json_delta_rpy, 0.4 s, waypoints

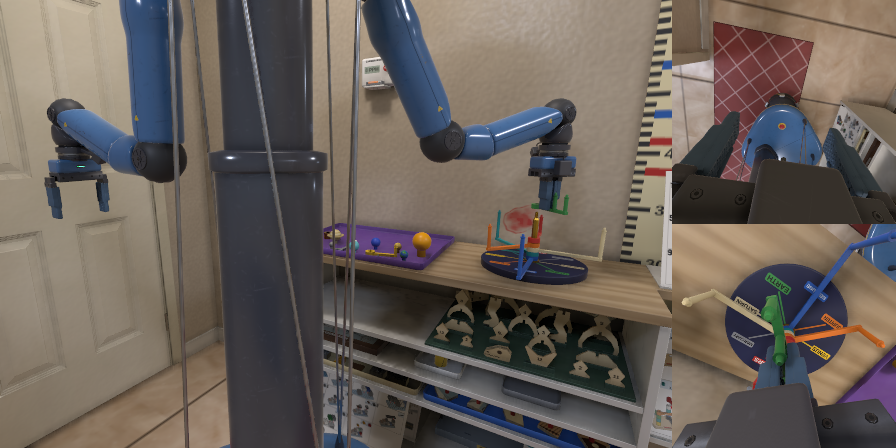R 141 -709 182, 0 0 -100, -1 100 0, 9. L 279 451 186, 2 3 -100, 76 -65 0, 94. Base. Camera -702 -29 339, 97 -15 -21, -15 -99 -1

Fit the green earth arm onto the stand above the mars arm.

{"right": {"position": {"x": 0.7, "y": -0.5, "z": -29.7}, "grip": 0.00}, "left": {"position": {"x": 0.0, "y": -0.1, "z": 0.1}, "rotation": {"roll": 0.1, "pitch": 0.0, "yaw": 0.0}}}
